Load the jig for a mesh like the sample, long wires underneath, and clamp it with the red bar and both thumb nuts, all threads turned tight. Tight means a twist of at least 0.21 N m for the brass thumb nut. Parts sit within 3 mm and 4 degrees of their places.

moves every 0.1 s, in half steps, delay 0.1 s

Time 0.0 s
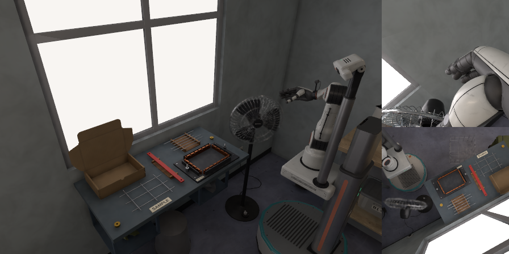C531 R675699688407538502504504600136t521485675i530648677m506649678r482650673l460647646e694641566

hold
Ri499500500m500498500
Ri497500500m500473498r500485502l500497502
Ri494500500m501437479r501441491l502469509
Ri493500499m502422446r502416458l509424494
Rm503444439r503429424l511413455
Rm502476456r501467433l506445432
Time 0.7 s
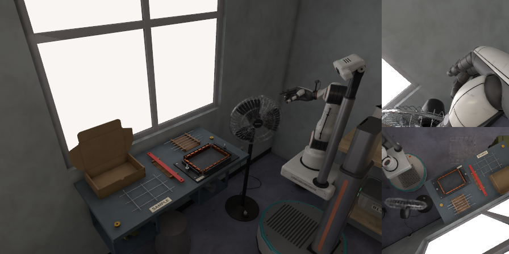C531 R675699688407538502504504600100t521484675i523644678m507567629r484563631l468571639e694641566

Rm501495483r501494464l502484451
Rm500498491l501501481
Ri499501500m500500493r501500498l501501494
R499480504t500506501i499496500r501500499l501501495
R497448512500498498500t500511501i500490500l500501496
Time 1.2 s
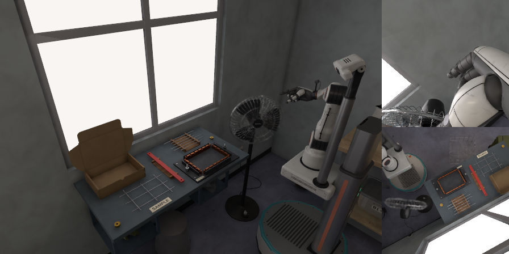C531 R675698688407537502504504600095t521486676i521642678m509562606r486557594l470555586e694641566

R485424519499494496500t500513501i500488500
R467412528497488493500t500513500i500489500
R446416533498484489500t500512500i500488500
R427428535499482485500t500513500i500488500
R411442533502482484500t500513500i500489500
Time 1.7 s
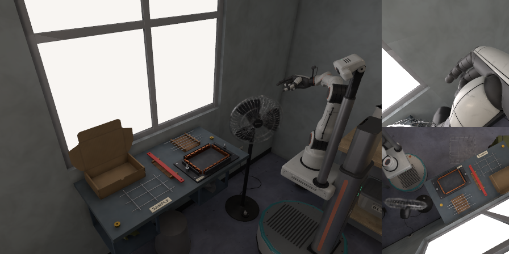C531 R664677695411545490492506599064t522506677i521622678m509562605r486557594l470555585e699640569

R405452532503484484500t500512500i500488500
R401460529503484486500t500511500i500488500
R399466529505486487500t500510500i500488500
R397470528509488488500t500510500i500488500
R396472526509488488500t500509500i500488500
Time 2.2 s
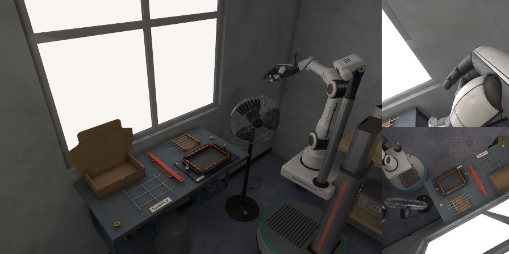C531 R637667702422559478477505597038t522524677i522604678m509562605r486557594l470555585e704639582

R394474525509488488500t500510500i500487500
R394476525511488488500t500510500i500487500
R396478524513490489500t500511500i501487500
R396476524512490490500t500511500i500493500
R407478522512490492500t500511500i501493500
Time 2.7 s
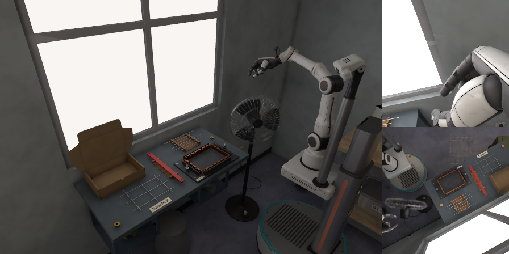C531 R608661709433570475465500594013t522539677i522586679m509562605r486557594l470555585e699640599

R428486519510492494500t500511500i500496500
R457490511507496497500t500503499i501493498r500500499
Rt501514495i503483494m500500497r500501496l501501497
R500498498t500503500i500501500m500500501r499500500l501500500
Rt500507499i500495499m500500499r500500499l500500499
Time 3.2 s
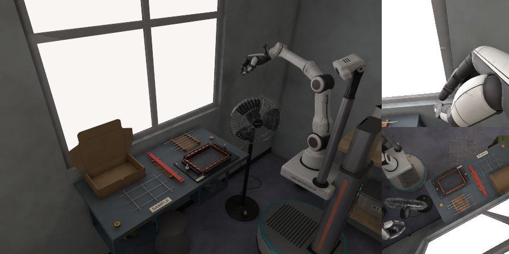C531 R598659712437574475461497592000t522554674i524573675m509562604r486557592l470556583e695641607

Rt500505499i500497499m500500495r500500496l500500496
Rt499498501i499505501m500500501r500500501l500500501
hold
R505498497m500500503r500500503l500500503
Rm500500501r500500501
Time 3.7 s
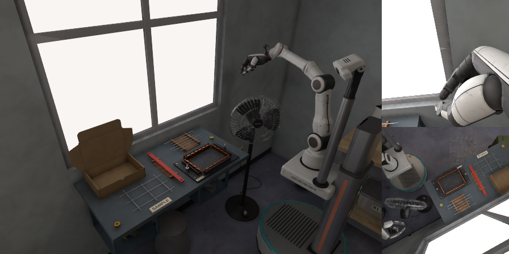C531 R598659712437573476461497592000t521551676i523581678m509562606r486557593l469556585e695641606

hold
R502498498l501500500
hold
B500501500
B499506500
B498514500
B497524500
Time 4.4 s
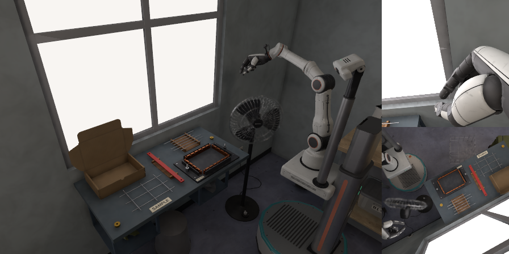C531 R597659711437573475461497592000t521551676i523581678m509562606r486557594l470556585e693641604

B496534500
B495543499
B494550499
B494556499
B493561500
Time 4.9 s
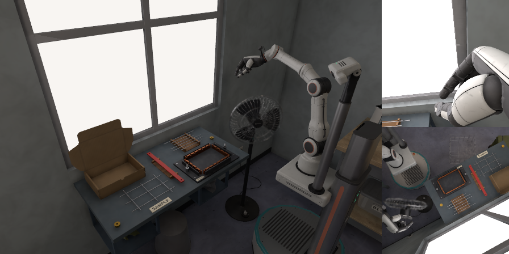C531 R583659694436573476461497592000t521551676i523581678m509562606r486557594l470556585e677641586

B492565500
B492565499
B493567499
B493566500
B492566500
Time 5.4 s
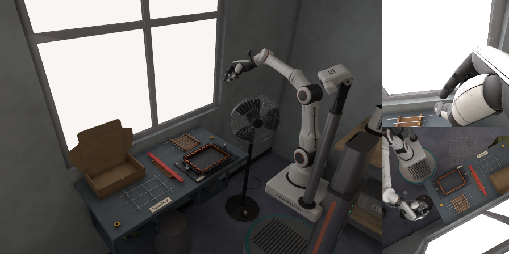C531 R559659668436573476462497592000t521551676i523581678m509562606r486557594l470556585e652641559

B492562499
B493556499
B494551500
B495544500
B496536500
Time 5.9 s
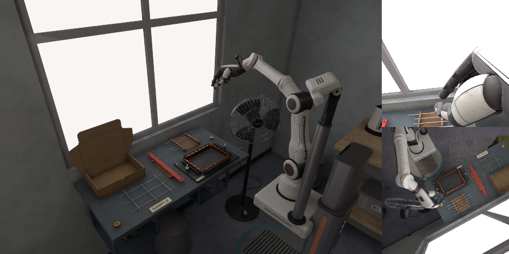C531 R539659646437574476462497592000t521551676i523581678m509562606r486557594l470556585e635641540

B497527499
B498518499
B499508500
hold
hold
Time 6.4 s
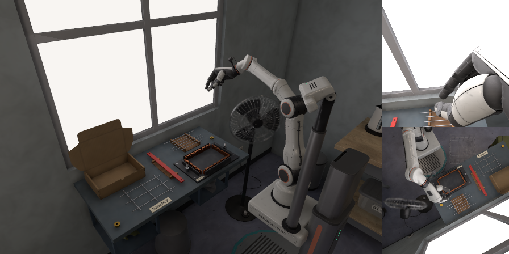C531 R530659636437574476462497592000t521551676i523581678m509562606r486557594l470556585e626641530

hold
hold
hold
R502502498
R502512498e500514500
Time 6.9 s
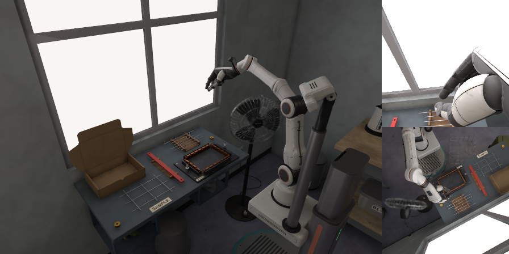C531 R530659637436573476462497592000t521551676i523581678m509562606r486557594l470556585e626641530

R502524498e500530500
R500536498e500540500
R500544498e500540498
R502550498e501540496
R502544498e500540498
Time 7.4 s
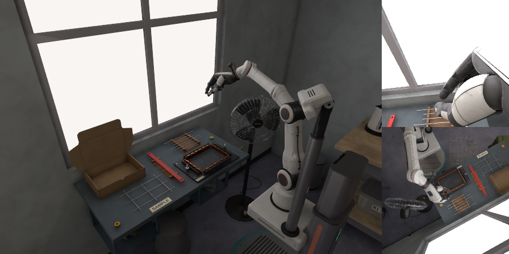C531 R530670637436573476462497592000t521551676i523581678m509562606r486557594l470556585e627651530

R502542498e500540500
R502536498e500540500
R502536498e500540500
R502538498e500540500
R500538498e500542500
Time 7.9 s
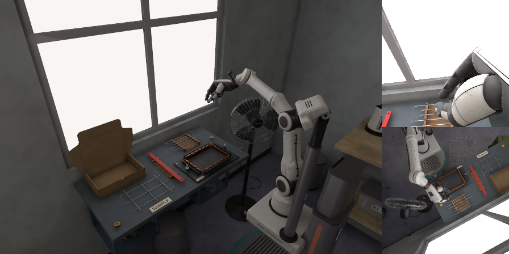C531 R531682637436573476462497592000t521551676i523581678m509562606r486557594l470556585e627662530

R500536498e500542500
R502538498e500542500
R502542498e500540500
R502540498e500540500
R500538498e500540500
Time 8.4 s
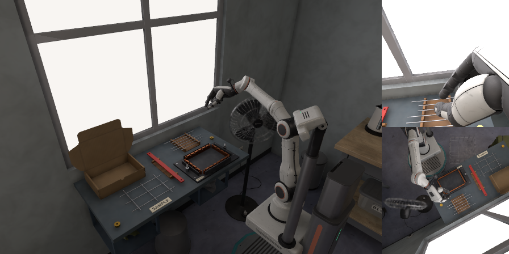C531 R530693637436573476462497592000t521551676i523581678m509562606r486557594l470556585e627673530

R500534498e500540500
R502536498e500540500
R502536498e500540500
R502530498e500542502
R500518498e499534504
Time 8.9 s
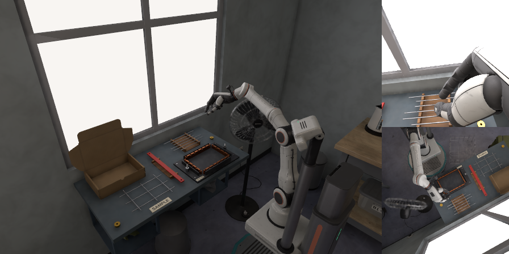C531 R530703637436573476462497592000t521551676i523581678m509562606r486557594l470556585e627684530

hold
R502500498
hold
hold
hold
R485512503500498498500
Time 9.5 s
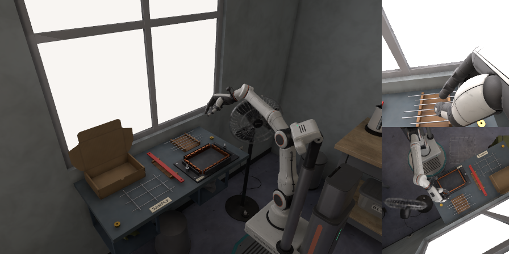C531 R530704637436573476462497592000t521551676i523581678m509562606r486557594l470556585e626686530

R470528508503496497500
R459554511503494497500
R457570511503492497500
R454582512503492497500
R452582512505492497500
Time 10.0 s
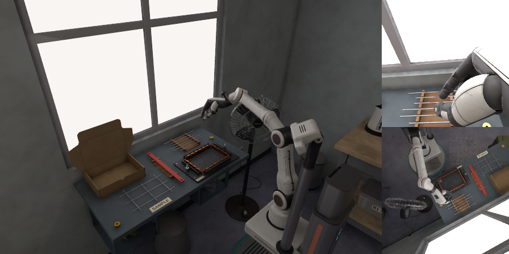C531 R521717639441576474457497590000t521551676i523581678m509562606r486557594l470556585e622689537

R450582511505492495500
R450576511505492495500
R446574513505492495500
R443572516505492495500
R444574514505492495500
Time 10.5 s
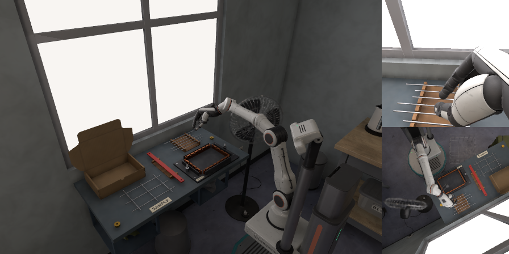C531 R507739643447580472449496586000t521551676i523581678m509562606r486557594l470556585e613694547

R450574513507494495500
R467562509504496499500
R485546503502498500500
R496524501
hold
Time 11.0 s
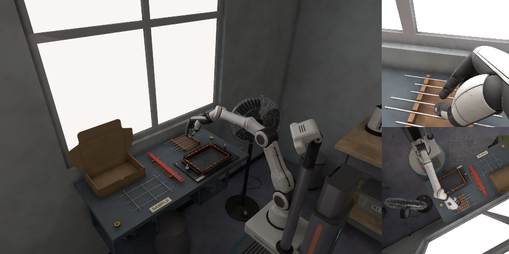C531 R497757646452583472444496583000t521551676i523581678m509562606r486557594l470556585e607699552

hold
R502498498
R500502500
R492520506502502502500
R487536513
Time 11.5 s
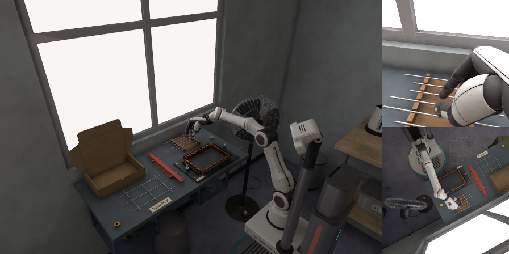C531 R497757646451583473445495583000t521551676i523581678m509562606r486557594l470556585e607700553

R489542512500502502500
R494536507
R500532502
R502526500
R502514498
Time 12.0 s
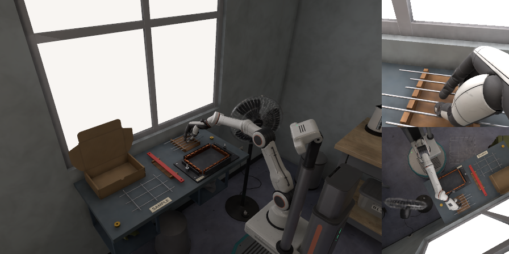C531 R494768648450582473445494584000t521552676i523581678m509562606r486557594l470556585e605702556

R502504498
hold
Rt499497501
Rt499499501i500499500
Rt499502501i500497501
Rt499503501
Rt499504500i500495500
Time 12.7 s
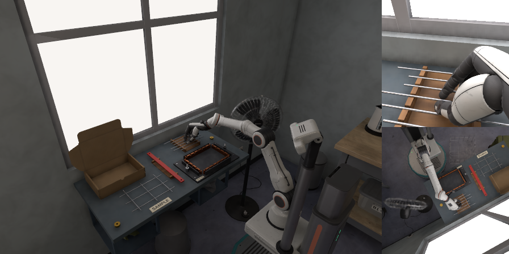C531 R494769649450582473446494584000t522555677i523580679m509562606r486557594l470556585e605702556

Rt500501499i501497499
Rt500506497i501492497m500500498r500500499l500500499
Rt501512495i502487495m500499495r500500496l500500496
Rt502515495i503485495l501500496
Rm500500495r500500496l501501496
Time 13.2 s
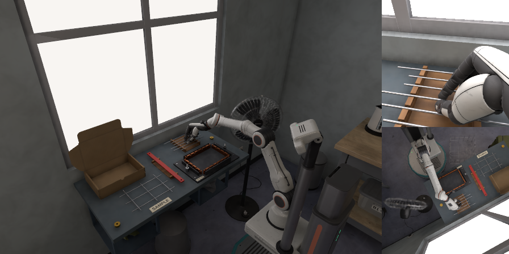C531 R494769648450582473446494584000t521556676i523577678m509562604r486557592l470556583e605702556

Rm500500495r500500496l501501496
R502494498r500500496
R506474493m500500496r500501496l500501497
R512452484498500498500m500500496r500501496l500501497
R530442459494502492500
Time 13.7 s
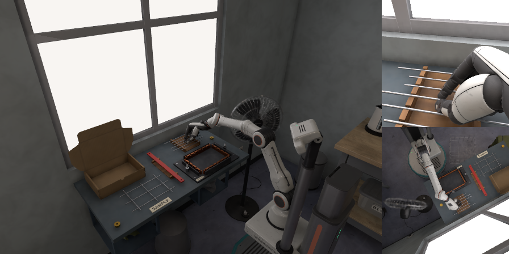C531 R495766648450582473446494584000t522557676i524577678m509561596r486557585l470557577e606701554

R545448434490502490500m500500496r499501496l500501497
R555460418489500487500
R560472413485500484500m500501497r499502498l500501498
R560482413483500484500
R560486413483498484500m500502498r500502499l500501499
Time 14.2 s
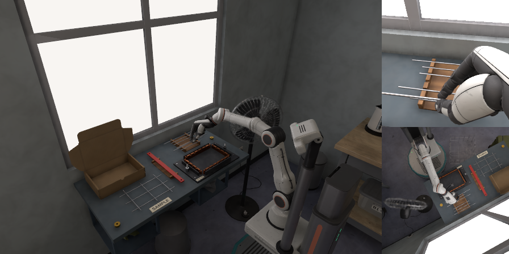C531 R507756630457584467448506585000t522557676i524577678m509562591r486558581l469559573e614691541

R561488411483498484500
R562492414483498484500
R562498414481498483500
R564502414481498485500t502514496r500501499
R564508414481498485500
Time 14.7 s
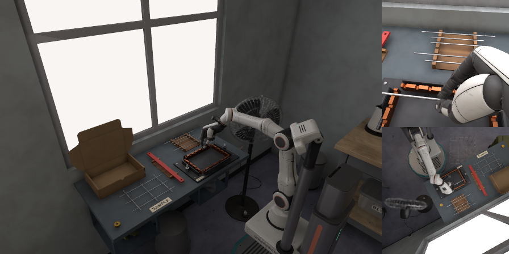C531 R524754606467583455451525583000t522557676i524577678m509564589r486560580l469560573e625685525

R563518420481498485500
R548530441486498489500
R531534464492498492500
R514524483495498495500t503514495
hold
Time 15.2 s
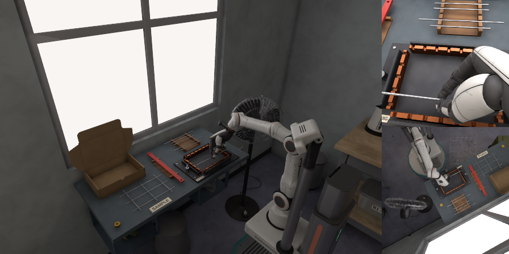C531 R538759588474580445454540580000t522557676i524577679m509564589r486561579l469560572e633684514

hold
hold
R500508498499496496500
R500518498499494494500
R500520498
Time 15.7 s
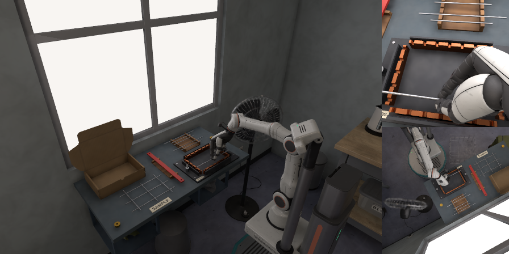C531 R539762587478580444454542578000t523557676i524577679m509564589r486561579l469560572e631684516

R500516498
R502508498
R502502500
hold
hold
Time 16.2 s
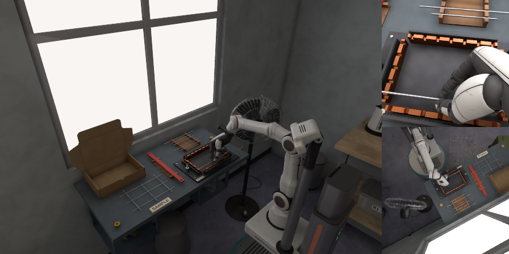C531 R539765587479580443453543577000t523557676i524577679m509564589r486561579l469560572e631684516

hold
hold
R500498500
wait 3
Rt502507498i500493498
Rt500501500i500499500
R502498500t500499500i500501500
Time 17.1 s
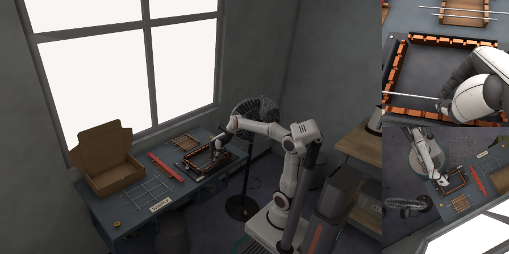C531 R539765587479580444453542577000t523557676i524578679m509564589r486561579l469560572e631684516

Rt500498500i501501500
Rt500498499i500502499
Rt500497500i500502500
hold
Ri499502500m500500503r500499502l500499502
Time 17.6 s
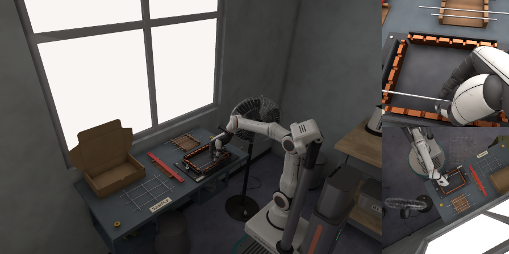C531 R539765588479580444453542578000t522553676i524581679m509564589r486561579l469560572e631684516

Rm500496506r500496505l501497507
Rm500500508r500497508l501498505
Rt499499500i499500500m500500505r500499505l501498507
Rm500498506r500500503l501499506
R502494498m500499508r500500503
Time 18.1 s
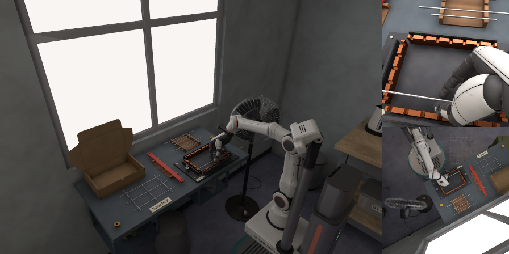C531 R539765588479580444453542577000t522552677i523582679m509563597r486558587l469557580e631684516

R503488497
R506486493r500500503l501499502
R510490490m500501502r500500503
R513494487r500500503
R513498487r500500503
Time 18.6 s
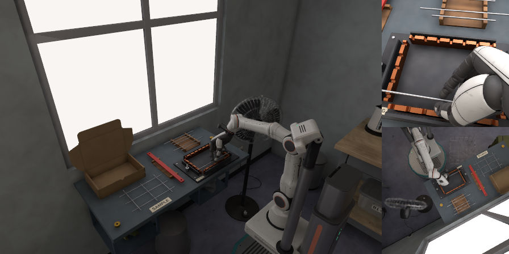C531 R540763586479580444453542578000t521551677i523582679m509562605r486557591l470555585e632684514

R508488492
R502468500502500500500
R487458522505500503500
R465462547508500508500
R449472571512500511500
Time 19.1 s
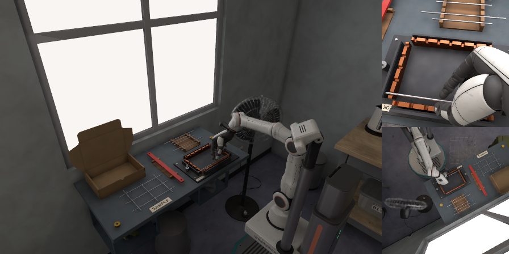C531 R539756588477581446453539579000t521551677i523582679m509562606r486557594l470555585e632684515

R443484580513500513500
R443492581515500516500
R442496585516500518500
R442496585518502518500
R443500581516502518500
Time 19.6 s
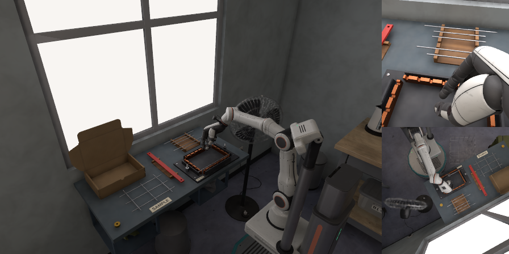C531 R522753611468584456447522582000t521551677i523582679m509562606r486557594l470555585e622687529

R443502581516502518500
R444506584518502518500
R444512584518502518500
R444520584517502516500
R452528569513502515500
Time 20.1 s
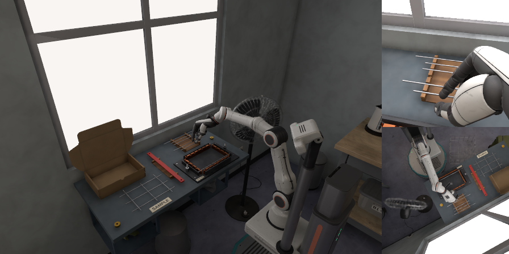C531 R505755634456584468445503583000t521551677i523582679m509562606r486557594l470555585e612694545

R467534548510502512500
R484528525
R496512509
hold
hold
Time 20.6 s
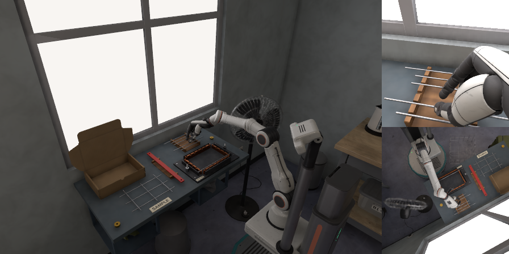C531 R499762643451583473445495583000t521551677i523582679m509562606r486557594l470555585e608698550

hold
R502518498502502502500
R505534497
R503536497
R502526498
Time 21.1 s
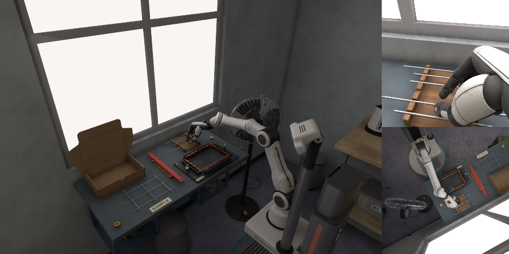C531 R499766643450583474446494584000t521551677i523582679m509562606r486557594l470555585e608697550

R502514498
hold
hold
Rt498499501i500496500
Rt499502501i501494500
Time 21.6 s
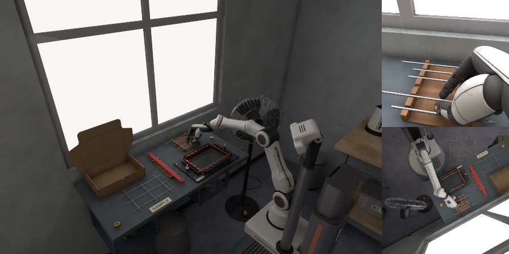C531 R499769643450582474446494584000t523554676i523582679m509562606r486557594l470555585e608698550

Rt499502501i501494500
Rt499499500i500497499
Rt500505498i501493497m500500499r500500499l500501499
Rt500510496i502488495m500499495r500500496l501500496
Rt501515495i503485495
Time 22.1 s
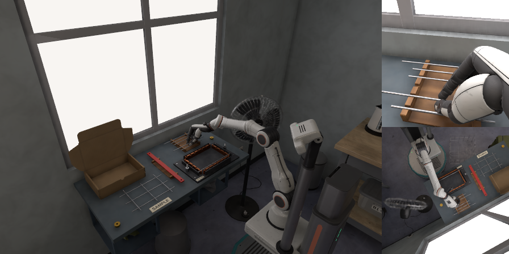C531 R499769643450583474446494584000t522555677i523578679m509562605r486557594l470555585e608698550

Rt500512496i502488496m500500495r500500496l501501496
R502492498t500507498i501492498m500500495r500500496l501501496
R503472495502500500500t500505498i500494498r499500496
R510450484503500503500m500500496r499501496l500501497
R528444455510500510500t501506498i501493497m500500496r500501496l500501497
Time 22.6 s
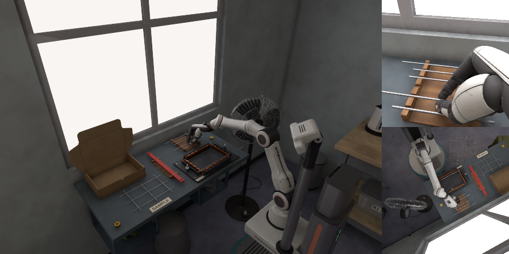C531 R499766642449582475446493584000t522555676i523577678m509561597r486557586l470556578e610696548

R547454427517502516500i501494498m500500496r500501496l500501497
R554470416519502517500t501507498m500500496r500501497l500501497
R549486419517502516500t501509498i501492498m500501497r499501497
R546496422515500516500t501510497i502490497m500501497r499502498l500501498
R549496419517498516500t501511496i502489496m500502498l500501498
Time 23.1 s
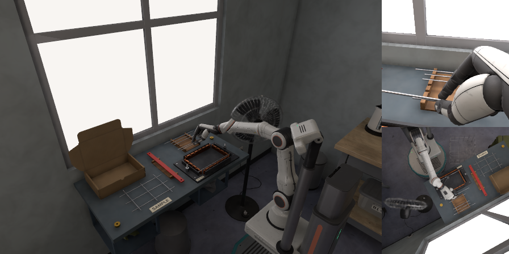C531 R511757624437577489451472583000t522556676i523577678m509562591r486558581l469558574e626685523

R548500423515498514500t501513495i502487495m500501498r500502499
R538516441512500511500t502514495i502486495r500502499
R523528460506500508500
R510522482
hold
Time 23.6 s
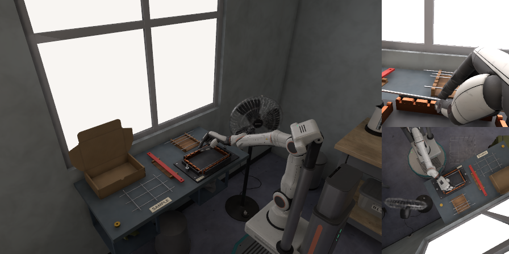C531 R520760609430571498456458579000t522556676i523576678m509564589r486561580l469559572e635683511

Rt502513496i502488496
R502500500500498500500t501508498i501493498
Rt501506498i501495498
hold
R500500500500498498500t501506498m500500501l501500501
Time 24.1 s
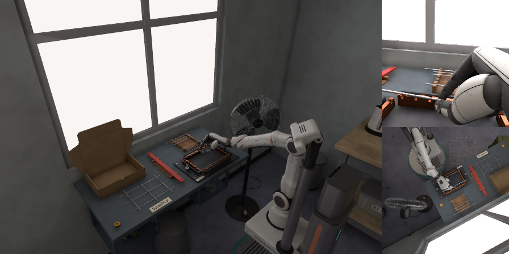C531 R520760609430571497455458579000t522555676i523577678m509564589r486561580l469559572e634683511

R500508498503496497500
R502516498505494495500
R502522498503496495500
R502520500
R500512498
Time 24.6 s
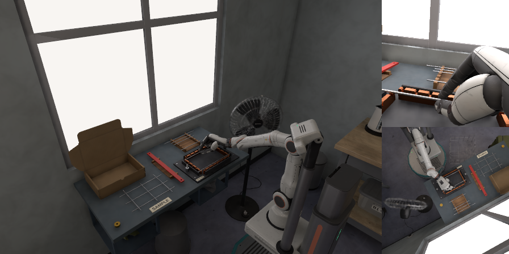C531 R521764608433574497450458576000t522555676i523577678m509564590r486561580l469559573e633684514

hold
hold
R502496500
R502498500502500500500t500503499i500497499
R502498500t500499500i500501500
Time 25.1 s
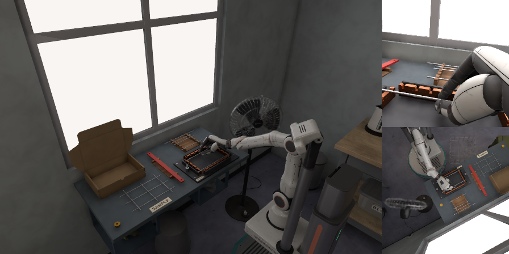C531 R520765608433574497450458576000t522555676i523577678m509564590r486561580l469559573e633684514

hold
Rt500498500i500502500
Ri500502500
hold
Ri499502500m500499502r500499502l500499502
